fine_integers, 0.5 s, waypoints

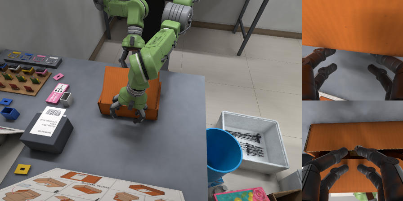R 432 -13 103, 71 3 -70, -4 100 0, 14, tips 19 -15 146, 18 15 147, -18 16 147, -18 -16 147. L 616 9 61, 1 -26 -97, -2 97 -26, 60, tips 18 38 146, 18 -38 147, -18 -38 147, -18 38 146. Base. Camera 982 140 634, -61 -7 -79, -15 99 3
43153,-1253,10271,-393,23501,229,1432,1877,-1534,14622,1842,1497,14711,-1842,1601,14716,-1842,-1572,14716,61606,897,6124,-381,31078,-4093,5988,1821,3758,14601,1842,-3830,14682,-1842,-3803,14676,-1842,3805,14637,0,0,0

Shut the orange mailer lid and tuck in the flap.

43218,-1240,10235,-391,23521,231,1447,1876,-1540,14668,1842,1493,14640,-1842,1593,14793,-1842,-1468,14712,60264,2411,11536,-557,30588,-1327,6071,1825,3825,14697,1842,-3793,14713,-1842,-3834,14678,-1842,3834,14640,3,-4,0
